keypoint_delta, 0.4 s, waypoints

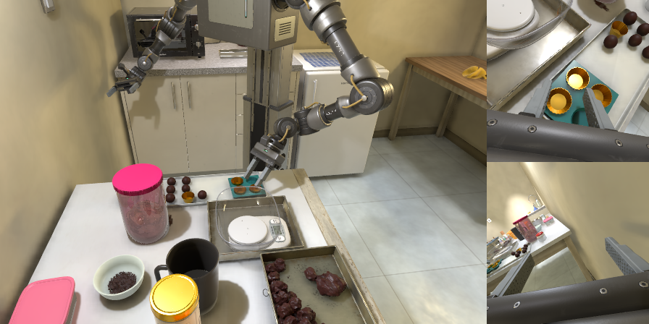R -576 556 1459, -12 7 -99, -96 23 14, 110. L 38 650 894, -52 73 -43, -64 0 77, 49. Base. Camera 711, 1 54 84, 100 -1 0

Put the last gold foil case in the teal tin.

R500500500 L414476485496499502502499495 B500500500
